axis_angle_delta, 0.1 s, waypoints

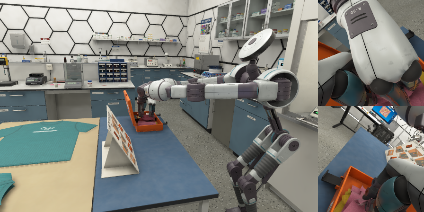R 793 -291 897, 9 13 -99, 2 99 13, 0, tips 20 48 154, 34 62 155, 10 64 155. L 874 -294 895, 6 11 -99, -22 97 9, 0, tips 22 -49 153, 34 -66 155, 8 -56 152. Base. Camera 903 1322 1445, -10 -95 -28, -99 10 3

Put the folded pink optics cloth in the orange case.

right position: -0.1 3.2 -1.0; rotation: 0.97 -0.22 0.09 6.0; gripper: 0.0; thumb: 0.3 2.2 -0.8; index: -0.3 -0.9 -0.4; middle: -0.2 -1.0 -0.5
left position: -0.1 3.0 -0.9; rotation: 0.99 0.06 0.09 5.8; thumb: 0.2 -1.8 -0.7; index: -0.2 1.0 -0.4; middle: -0.1 0.4 -0.2
base: 0.0 0.0 0.1
